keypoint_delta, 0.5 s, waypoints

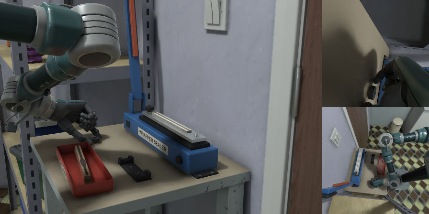R -185 336 949, 74 65 -19, 27 -1 96, 24, tips 15 20 124, 15 74 126, 6 44 74, -10 40 66, -22 39 60. Base. Camera 350, 0 26 97, 100 1 0

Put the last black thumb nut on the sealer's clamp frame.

R525439492452544511455544519t500500500i500500500m500500499r500500499l500500500 B500500500
